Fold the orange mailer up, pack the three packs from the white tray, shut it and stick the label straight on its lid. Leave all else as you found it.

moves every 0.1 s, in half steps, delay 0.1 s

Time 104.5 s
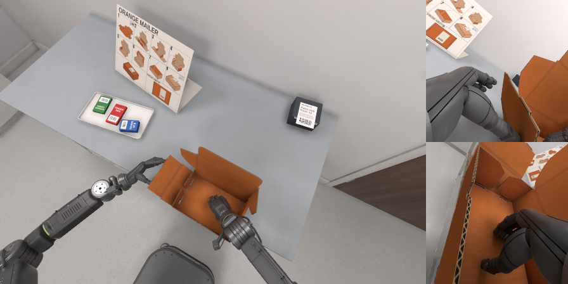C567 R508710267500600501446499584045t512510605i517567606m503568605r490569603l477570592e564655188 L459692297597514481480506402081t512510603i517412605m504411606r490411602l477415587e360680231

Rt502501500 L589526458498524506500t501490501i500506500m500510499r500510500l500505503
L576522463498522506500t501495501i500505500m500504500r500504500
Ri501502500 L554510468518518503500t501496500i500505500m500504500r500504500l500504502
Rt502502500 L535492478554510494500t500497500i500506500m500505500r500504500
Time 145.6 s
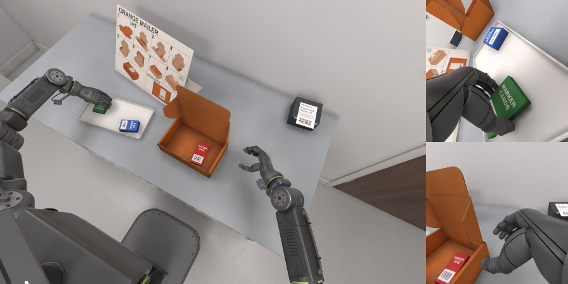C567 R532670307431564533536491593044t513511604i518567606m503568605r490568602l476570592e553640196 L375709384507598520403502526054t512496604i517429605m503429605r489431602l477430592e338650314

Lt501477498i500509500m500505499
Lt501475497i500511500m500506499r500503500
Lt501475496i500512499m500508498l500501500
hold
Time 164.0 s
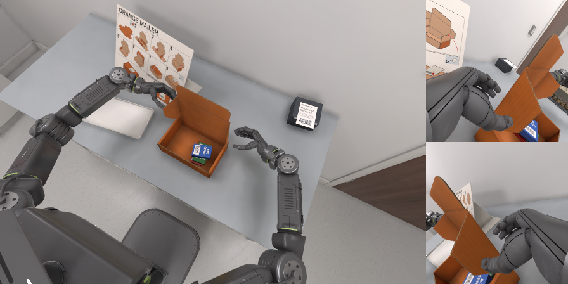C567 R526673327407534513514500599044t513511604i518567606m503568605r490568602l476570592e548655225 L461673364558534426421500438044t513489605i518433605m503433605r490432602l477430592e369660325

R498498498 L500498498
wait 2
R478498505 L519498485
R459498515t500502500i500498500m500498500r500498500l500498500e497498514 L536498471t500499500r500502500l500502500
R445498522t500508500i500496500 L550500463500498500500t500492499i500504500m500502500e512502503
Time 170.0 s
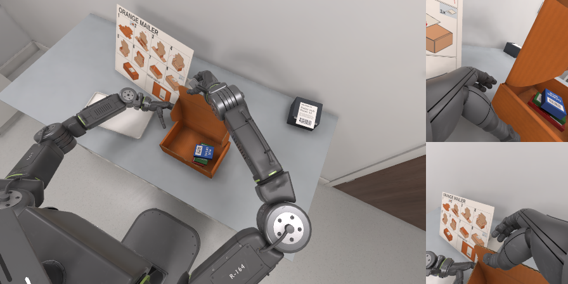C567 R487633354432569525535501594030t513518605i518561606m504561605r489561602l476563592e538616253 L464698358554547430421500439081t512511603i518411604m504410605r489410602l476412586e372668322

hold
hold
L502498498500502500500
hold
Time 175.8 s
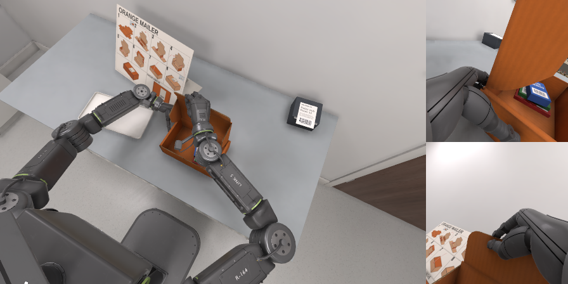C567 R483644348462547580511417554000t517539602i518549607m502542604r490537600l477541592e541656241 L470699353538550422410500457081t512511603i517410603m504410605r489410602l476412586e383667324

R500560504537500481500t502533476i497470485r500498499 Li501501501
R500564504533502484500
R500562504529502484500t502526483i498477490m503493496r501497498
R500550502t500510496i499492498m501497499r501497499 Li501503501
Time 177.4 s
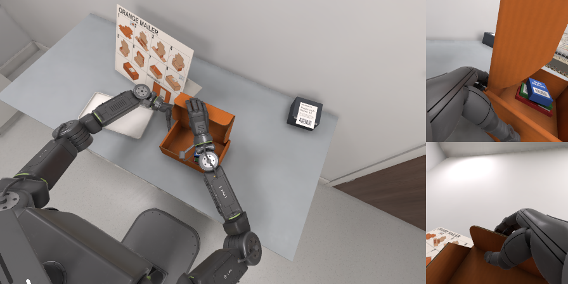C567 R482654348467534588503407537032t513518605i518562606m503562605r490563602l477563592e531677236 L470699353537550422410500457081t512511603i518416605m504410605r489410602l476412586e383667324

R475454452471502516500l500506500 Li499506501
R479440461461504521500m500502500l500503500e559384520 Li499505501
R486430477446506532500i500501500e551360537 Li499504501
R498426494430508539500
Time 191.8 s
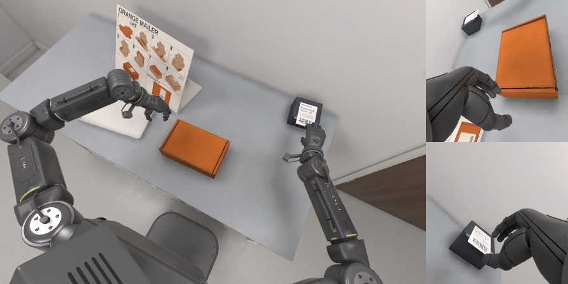C567 R595677335518583552529444578030t513518605i518560605m504561606r489561602l477563592e585640220 L454674347484598492404482479039t512487604i517435605m504435605r489434602l477432592e371637313

hold
hold
hold
hold
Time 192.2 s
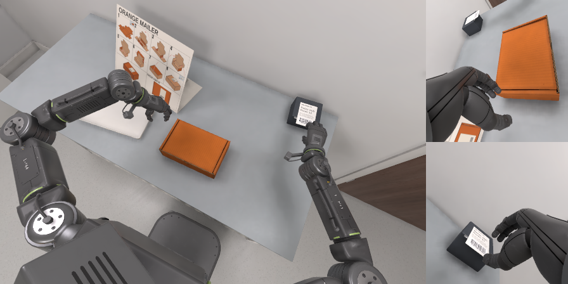C567 R594676335519583552528444578030t513518605i518560605m504561606r489561602l477563592e586640220 L452674347485598491404483479039t512487604i517435605m504435605r489434602l477432592e372638313

hold
hold
hold
hold
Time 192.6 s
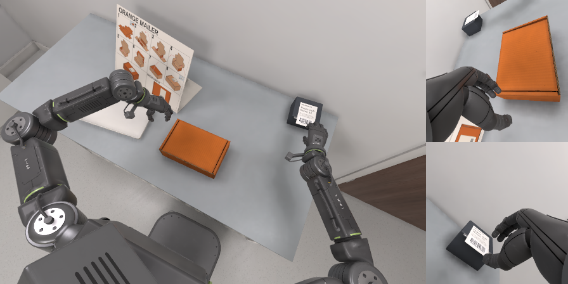C567 R594677335519583552528444578030t513518605i518560605m504561606r489561602l477563592e586640220 L453674347484598491404483479039t512487604i517435605m504435605r489434602l477432592e372638313

hold
hold
R507530510516500495500
R511558521531500490500
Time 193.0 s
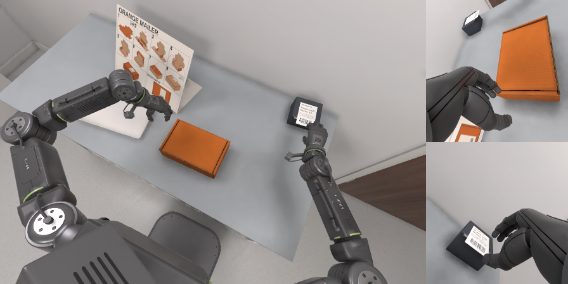C567 R595677336519582554528443577030t513518605i518560605m504561606r489561602l477563592e586641220 L453674347484598491404483479039t512487604i517435605m504435605r489434602l477432592e372638313

R518584533545500485500
R521590537549500483500
R522576533541500485500
R520554529531502488500e408638534
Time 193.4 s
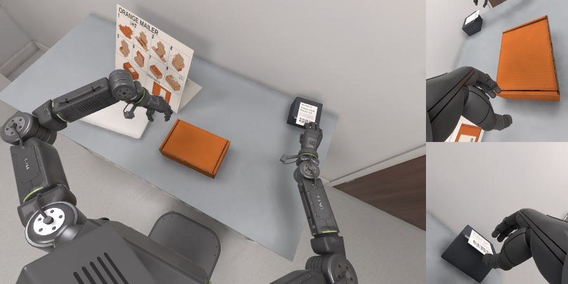C567 R597688343524565572521424562030t513518605i518560605m504561606r489561602l477563592e577665223 L453674347484598491404483479039t512487604i517435605m504435605r489434602l477432592e372638313

R522538525523504490500e415602542
R518528527520504493500
R517522537
R515512545t500504500i500498500m500497500r500498500l500497500
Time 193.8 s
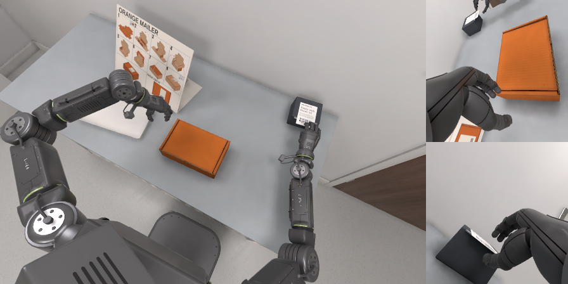C567 R601693348528556578519417553030t513518605i518560605m504561606r489561602l477563592e566677230 L453674347484598492404483479039t512487604i517435605m504435605r489434602l477432592e372638313

R513500537t500506500i500496500m500494500r500496500l500495500
R507496522i500496500l500495500
R502496506t500505500i500496500m500494500r500496500l500495500
Rt500505500i500495500m500494500r500496500l500495500
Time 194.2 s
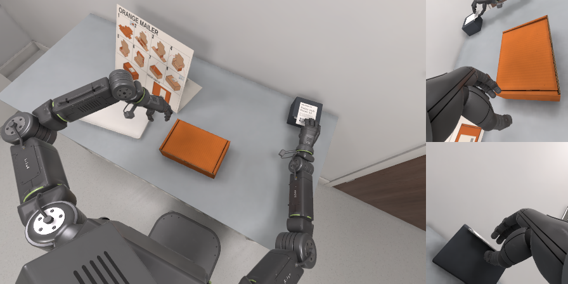C567 R602693353528555579518416552020t513524605i518556605m504555606r489557602l477558592e566674236 L453674347484598491404483479039t512487604i517435605m504435605r489434602l477432592e372637313

Rt500505500m500494500r500496501l500495500
Rt500505500i500495500m500494500r500496500l500495500
Rt500505500i500495500m500494500r500496500l500495500
Rt500505500i500495500m500494500r500495500l500495500
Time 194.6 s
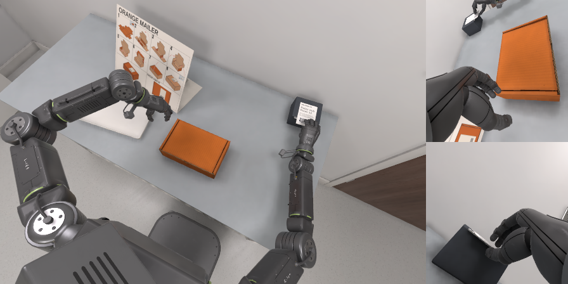C567 R603693353528555579518416552008t513529605i518551605m504548606r489553602l477552592e566673236 L453674347484598491404483479039t512487604i517435605m504435605r489434602l477432592e372637313

Rt500505500i500495500m500494500r500495500l500495500
Rt500506500i500495500m500497499r500495500l500495500
Rt500501499i500495500m500499499r500495500l500495500
Rt500505498i500498499m500496498r500493500l500494500
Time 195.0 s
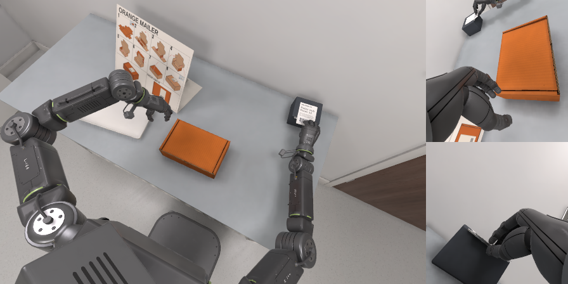C567 R602693353528555579518416552001t513532606i518545606m504546606r489547602l477546592e566674236 L453674347484598491404483479039t512487604i517435605m504435605r489434602l477432592e372637313

Rt500510496i500497498m500494497r500492500l500495500
Rt501516494i499495497m500493497
Rt502517494i499494497m500493497r501497499
Rr502495498
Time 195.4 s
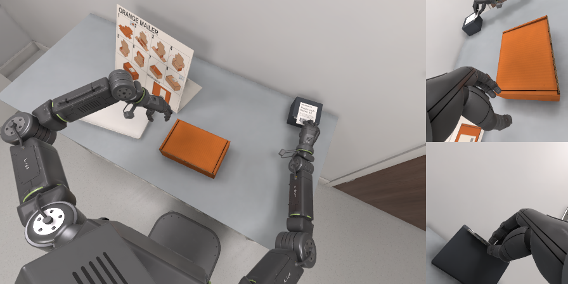C567 R602693353529554579518416551000t512533604i517544604m503545606r488543603l477541592e566673236 L453674347484598491404483479039t512487604i517435605m504435605r489434602l477432592e372637313

Ri500495498r502494497
Rm501492496r501495497
hold
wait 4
R498494496
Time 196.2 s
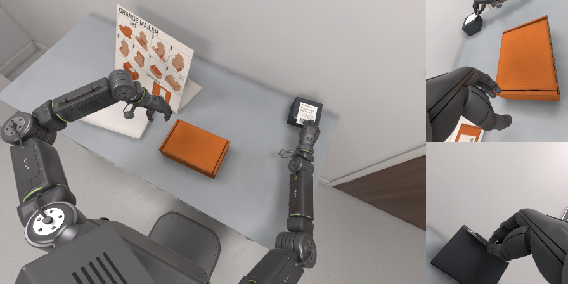C567 R602693353529554579518416551000t513534604i518544604m503545606r489543603l477541592e566673236 L453674347484598491404483479039t512487604i517435605m504435605r489434602l477432592e372638313

R497486492500500502500
R493474482
R490464471
R487452463t501512495e487538463
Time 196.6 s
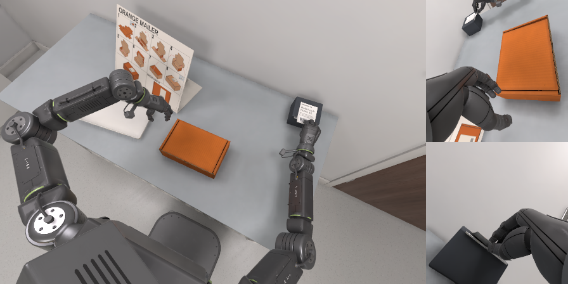C567 R602690351528555579519416552000t514536604i518545605m503543605r489541601l477541592e565676233 L453674347484598491404483479039t512487604i517435605m504435605r489434602l477432592e372638313

R488444465t500512495i499493497m500496498r501498499e509510461
R488444469r500501500e537478459
R486436469e557452456
R471412454500500498500e576422439
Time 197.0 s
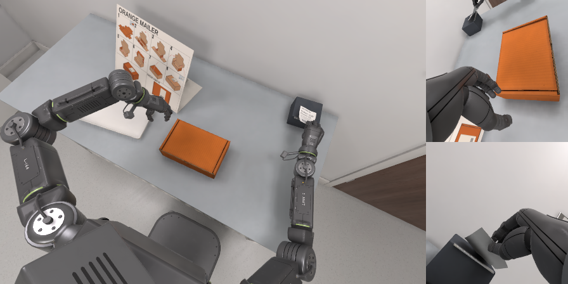C567 R600682346529554579519416551000t513536604i517545605m503543605r490540601l477541592e569675227 L453674347484598491404483479039t512487604i517435605m504435605r489434602l477432592e372638313

R450390437500498496500e583400426
R409398424498498494500e569410425
R371424425496498496500
R339458433496498496500
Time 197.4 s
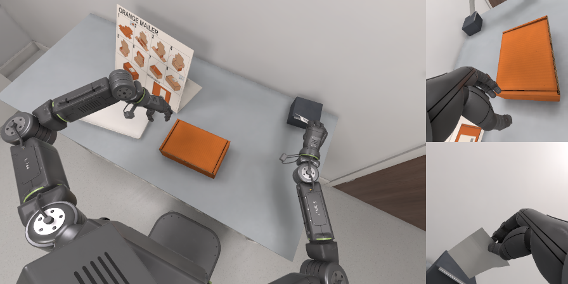C567 R589666337530554579516416551000t513536604i517545605m503543605r490540601l477541592e580662215 L453674347484598491404483479039t512487604i517435605m504435605r489434602l477432592e372638313

R324482442496498494500
R316496446496498494500e487522509
R314498449498498494500e478536528
R312498449498498494500e467546544
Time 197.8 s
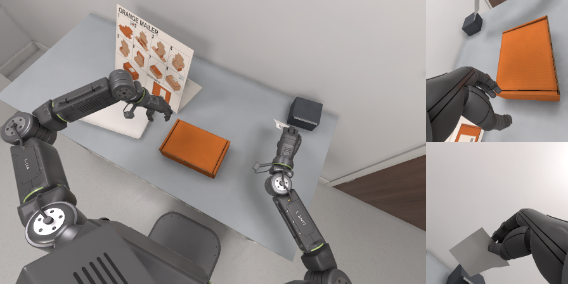C567 R561664328531555578513417553000t513536604i517545605m503543605r490540601l477541592e579664214 L453674347484598491404483479039t512487604i517435605m504435605r489434602l477432592e372638313

R312498449498498494500e454560559
R312498451498498494500e432578567
R312496451500498494500t499511495i500492497e396610565
R312496451500498494500e353636554
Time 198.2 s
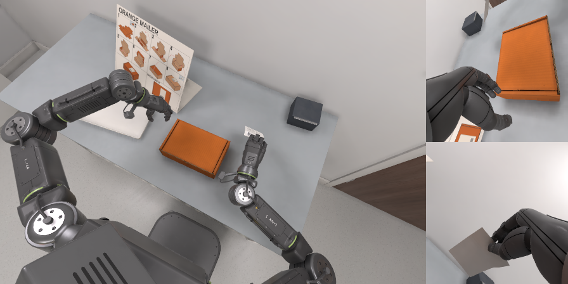C567 R532665321533555577510417555000t513536604i517545605m503543605r490540601l477541592e570675223 L453674347484598491404483479039t512487604i517435605m504435605r489434602l477432592e372638313

R314498455e312650537
R317506468500500496500e283640517
R329514486500500494500e271614500
R352522510498500494500e301574498
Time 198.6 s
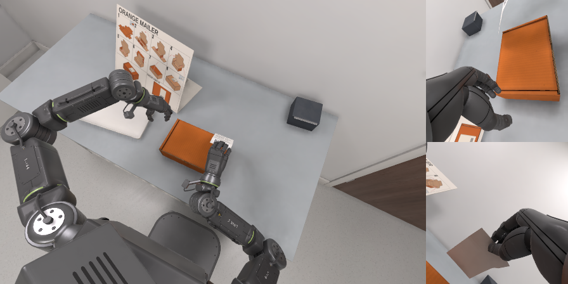C567 R503666316534555577507417556000t513536604i517545605m503543605r490540601l477541592e540697228 L453674347484598491404483479039t512487604i517435605m504435605r489434602l477432592e372638313

R385524524498500494500
R429520523
hold
hold
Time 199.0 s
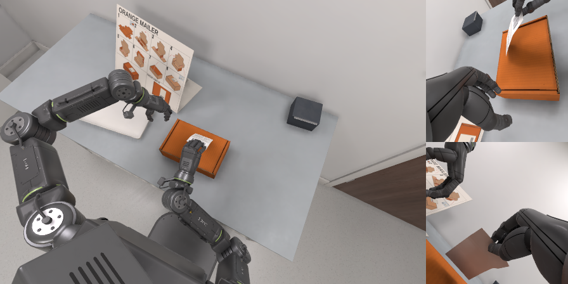C567 R488669320535555576505418557000t513536604i517545605m503543605r490540601l477541592e521702229 L453674347484598491404483479039t512487604i517435605m504435605r489434602l477432592e372638314

hold
hold
hold
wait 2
R504498498
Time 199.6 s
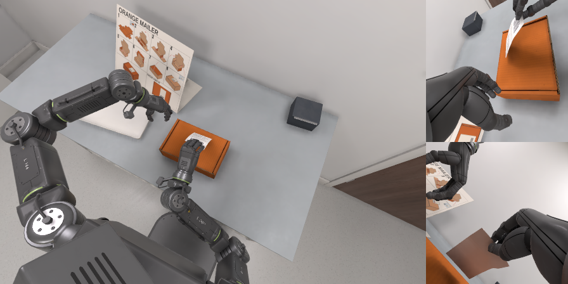C567 R488669320535555576505418557000t513536604i517545605m503543605r490540601l477541592e521702229 L453674347484598491404483479039t512487604i517435605m504435605r489434602l477432592e372638313

hold
hold
R502500498
Rt498511496
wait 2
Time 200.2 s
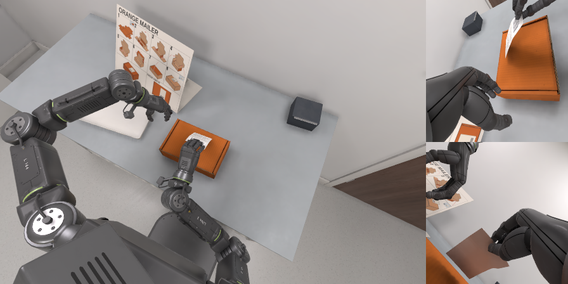C567 R488669320535555576505418557000t513535604i517545605m503543605r490540601l477541592e522702229 L453674347484598491404483479039t512487604i517435605m504435605r489434602l477432592e372638313

R500500500500504498500
R500504504500510496500e472504500
R498508506500514496500
R497512508498514496500e451506493
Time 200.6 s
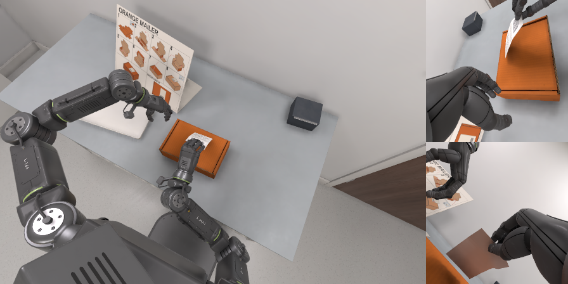C567 R488670320538554575506418557000t512535604i517545605m503543605r490540601l477541592e519702229 L453674347484598491404483479039t512487604i517435605m504435605r489434602l477432592e372638314

R496510506498512496500e462504495
Re474504494
hold
hold
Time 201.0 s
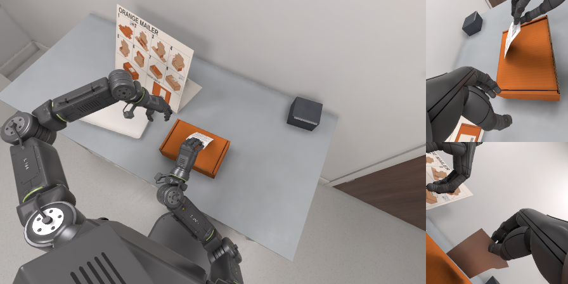C567 R488671322543554572508418557000t512535604i517545605m503543605r490540601l477541592e514703228 L453674347484598491404483479039t512487604i517435605m504435605r489434602l477432592e372638314

R502500498
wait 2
R502506498
R502514500
R502520500
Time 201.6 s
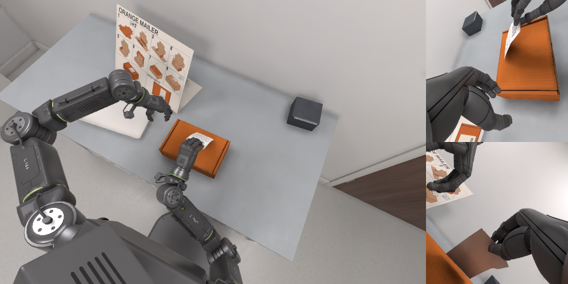C567 R488672322543554572508418557000t512535604i517545605m503543605r490540601l477541592e514703228 L453674347484598491404483479039t512487604i517435605m504435605r489434602l477432592e372638314

R502524498 L514502495
R497528488498500500500 L559512486
R493534478496500502500 L611526474e577510545
R490542473492500505500 L652536466e608510557
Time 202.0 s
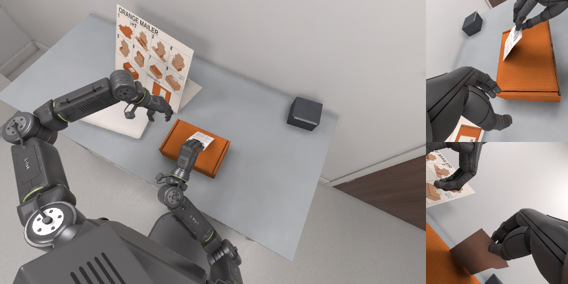C567 R488676321543555572508419558000t512535604i517545605m503543605r490540601l477541592e515704226 L457675346484598491404483479039t512487604i517435605m504435605r489434602l477432592e377639316

R490548471486500507500 L664542461e624512556
R492550476484500507500 L648550462
R495548482484500507500 L620558464
R495534490488500505500 L584562470
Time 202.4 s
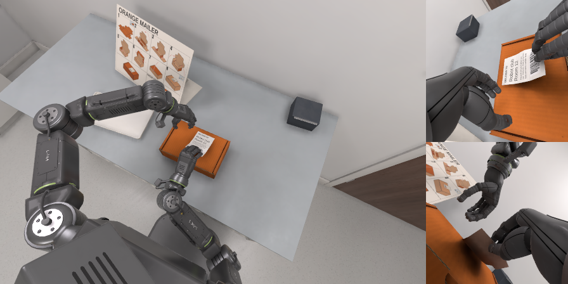C567 R486684317541561568510423563000t512535604i517545605m503543605r490540601l477541592e513705221 L481682341483598491404482479040t512487604i517435605m504435605r489434602l477432592e395641324

L557556476
L529542482
hold
L501510490
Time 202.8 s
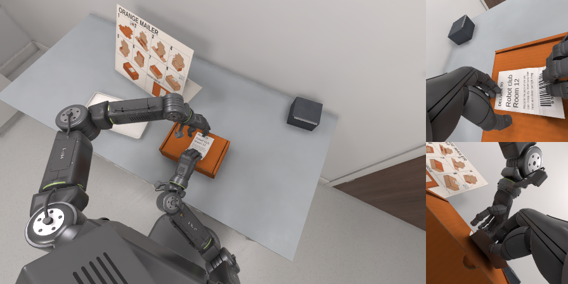C567 R486687317540564565512426566000t512535604i517545605m503543605r490540601l477541592e513705220 L490690338484598491404483479038t512487604i517435605m504436605r489434602l477432592e401645324

Ri499491497m501496499 L497508486
R502500498 L490508475i501498501m500497501
L486508465498500502500
L486508467i501497501m500496501
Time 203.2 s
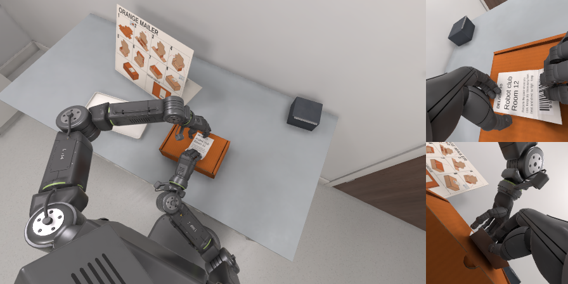C567 R486687317540564565512426566000t512535604i517544605m503542606r490541601l477541592e513705220 L489690336485599492404484479038t512487604i517436605m503436604r489434602l477432592e399645324

hold
Lm500497501
hold
hold
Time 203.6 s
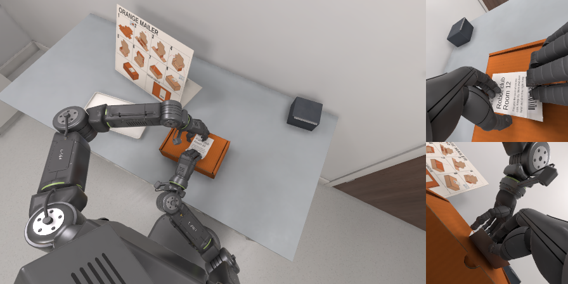C567 R486687317540564565512426566000t512535604i516544605m503542606r490541601l477541592e513705220 L488690333485599492404484478040t512487604i517434605m503434605r489434602l477432592e398646324

Rt499508497i500494497m500498499 Lm500498502
Rt500502499i500498499m500499499
Rt500499500i500501500m500501500r500501500l500501500 Li501500500m501498502
Rt500499500i500502500m500502500r500502500l500502500
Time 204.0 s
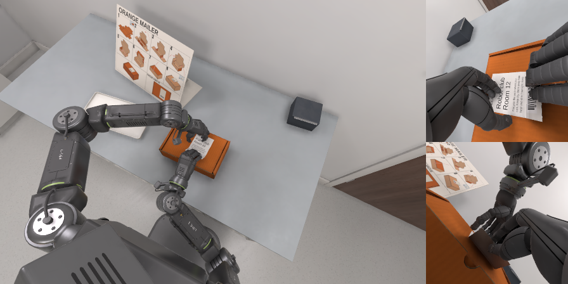C567 R486687317540564565512426566000t513534604i516545605m503543606r490541601l477541592e513705220 L488690333485599492404484478040t512487604i517434606m503434605r489434602l477432592e398646324

Rt500498500i500502500m500503500r500503500l500503500
Rt499497500i500503500m500503500r500503500l500503500 Lm501498502
Rt499493500i500506500m500508500r500508500l500506500
Rt499488500i500508500m500510500r500511501l499512500
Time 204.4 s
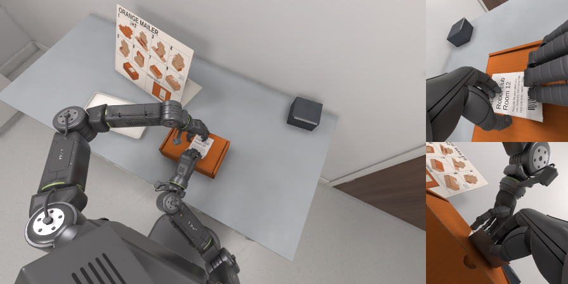C567 R486687317540564565512426566002t513532604i516547605m503546606r490544601l477544592e513705220 L488690333485599492404484478040t512487604i518434605m503434605r489434602l477432592e398645324

Rt499488500i501506501l500509500
Rt499489500r500506501l500507500 Lm502498502
Ri501501500l500504500
Rt498495500
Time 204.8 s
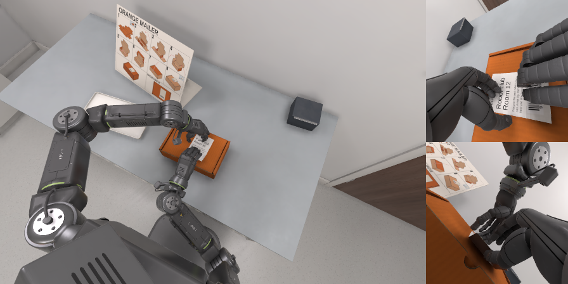C567 R486687317540564565512426566022t514521604i517554606m503555606r490554602l477554592e513705220 L488690333485599492404484478040t512487604i518434605m504435605r489434602l477432592e398646324

Rt497498500r500501500
Rt497499500
R499498492t497501500 Lm500496502
R490502473t497502500e480504469
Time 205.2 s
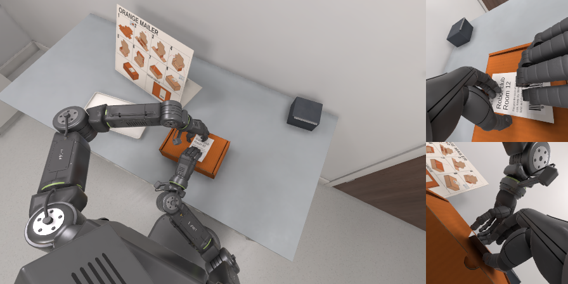C567 R486687317540564565512426566024t514519604i518554605m503555606r490555602l477556592e513705220 L488690333485599492404484478040t512487604i518434605m504435605r489434602l477432592e398646324

R491502453500500502500t497502500e478506447
R528498444500504506500t499504500 Li499500500m500495502
R575492455499508512500t501504500
R607490487497514520500
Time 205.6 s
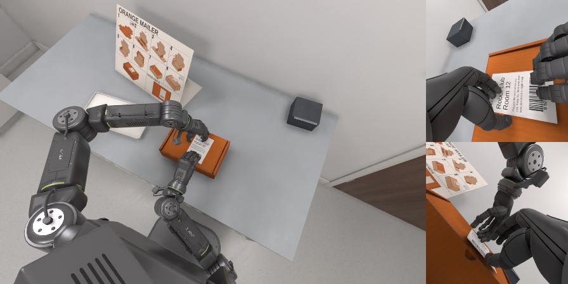C567 R486687310540565565513426566021t511522604i518554605m503555606r490555602l477556592e512706212 L488690333485599492404484479040t512487604i518434605m503435605r489434602l477432592e398645324

R613496516496516526500
R595514536496520530500 Lm500495502
R569528537496520528500t501500500 L495508492
R540526525498514522500 L486510475i501499500
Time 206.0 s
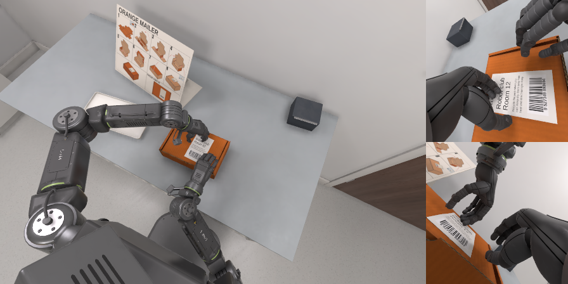C567 R503688312535571560529430565018t512524604i518554605m503555606r490555602l477556592e516706212 L488690333485599492404484479039t512487604i517435605m503436605r489434602l477432592e398645324

R517516513499508512500e499500510 L477510453m501494503
R506508504t500498501 L470510438
Rt500496501 L467512430
L467514428
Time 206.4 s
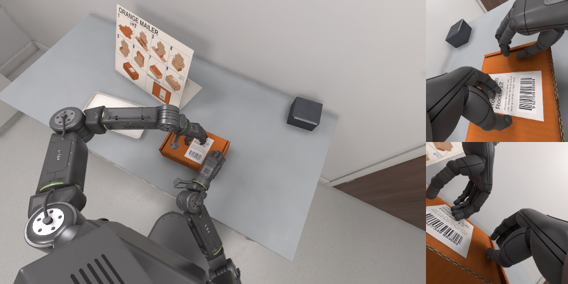C567 R506690314533574558537433564014t513528603i518554605m503555606r490555602l477556592e515706213 L485690327486599493404484478041t512487604i518434605m503433606r489434602l477432592e394646323

Rt499494501 L467514428
Rt499493502 L465514426
Rt499492502 L467514432m501498501e471502490
Rt498491502 L475512450m501499501e481498493
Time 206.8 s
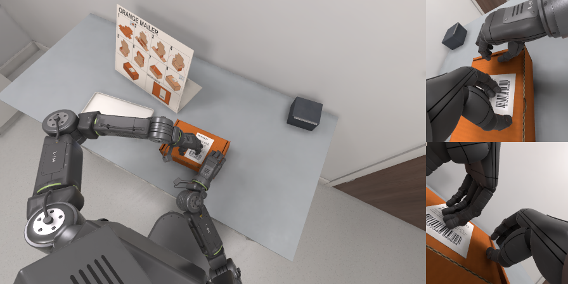C567 R506690314533574558537433564014t513528603i518554605m503555606r490555602l477556592e516706213 L481690316486599493404485478041t512487604i518434605m503432606r489434602l477432592e389646321

Rt498490502
Lm502500502
Rt498489502 L495510492
Rt498488502 Lm502500502
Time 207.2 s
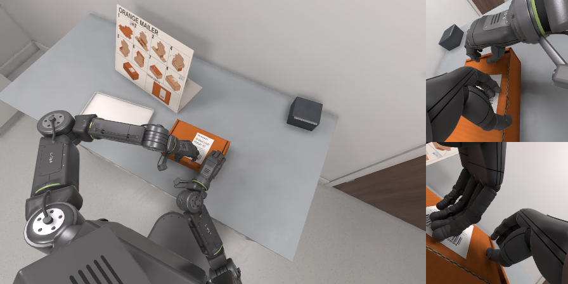C567 R506690314533574558537433564015t513528604i518554605m503555606r490555602l477556592e516706213 L478691312486599493404484478041t512487604i518434605m503433605r489434602l477432592e388646320

Lm501500502
Rt498487502
Rt498486502i500501500r500501500l500501500 Lt500501500r500499500l500499500
R506486502t498479501i500507500m500506499r500506500l500507500 L484484507t500506500i500494500m501492501r500494500l500494500
R514456501t498471500i500512500m500512499r500511500l500512500 L464444527t500510500i500490500m501487501r500490500l501492500
R535436508t498463498i500516500m500516500r500512501l500516500 L432424557m500486500
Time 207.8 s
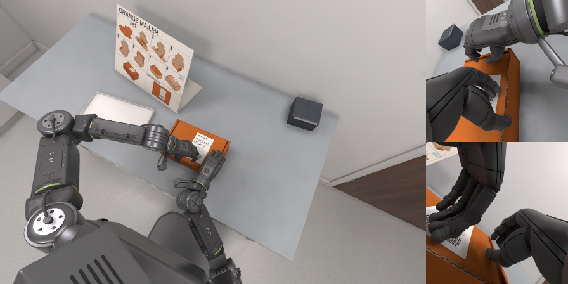C567 R507689315533574558537433564022t513523604i518558605m503558605r490558602l477560592e516706214 L477690312485598492404483479046t512490604i518431605m505430606r489431602l476429592e386644320

R557432514t498464495i500516500m500516500r500514500l501513500 L406426585m499494499
R576442525t500490498r500512500 L385448606m499501499l500498499
R590458532t501508501e557486540 L376464617
R597468538t501515503l499502499e563482536 L372470623m499503500
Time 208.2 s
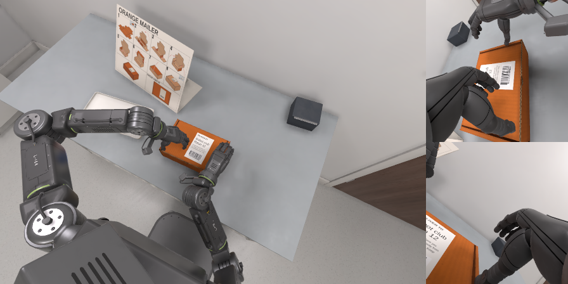C567 R515680317533574558537433565073t512489602i518575605m503575605r490574602l478575592e520705220 L463680325484598491404483479061t512497604i518424605m504422605r489424602l477424591e372638314

R601474537r500501500e566480534 L372472623
R582478530 L397478599l500501501
R553486516l500501500 L434486561
R524492506t500501500
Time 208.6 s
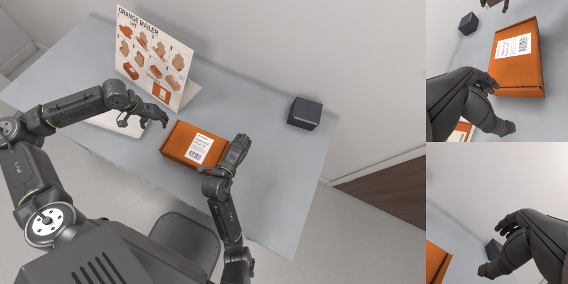C567 R530676323533575558537433565061t512502605i518576605m503576605r490576602l477577591e529702224 L445676344485598491404483479060t512497604i518424605m503424606r489424602l477423591e365635308

L490496507l500499500
hold
hold
hold
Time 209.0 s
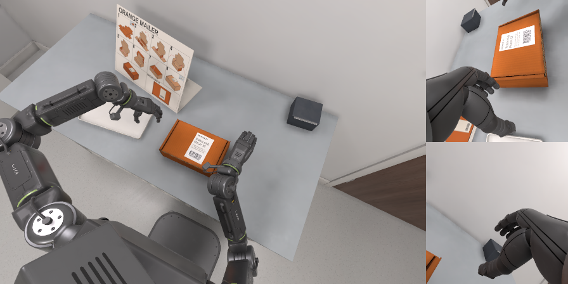C567 R531675324533574558537433564060t512503605i518576605m503576605r490576602l477577591e530702224 L442675346484598491404483479060t512497604i518424605m503424606r489424602l477423591e364635307

hold
L504498498
R500500496
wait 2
R500500498 L502500496
